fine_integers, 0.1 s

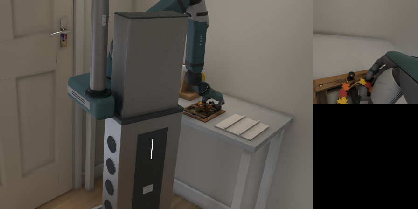R 26 -481 14, 29 -26 -92, -54 -84 7, 9, tips 18 29 106, 18 64 108, 7 43 73. Base. Camera -1078 723 681, 72 -57 -39, -59 -80 9
2552,-48078,1364,28101,-8053,5248,936,1786,2945,10617,1769,6429,10761,661,4332,7287,0,0,0

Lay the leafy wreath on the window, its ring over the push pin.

2552,-48081,1611,28101,-8052,5249,952,1784,2972,10611,1754,6480,10753,660,4348,7336,0,0,-1
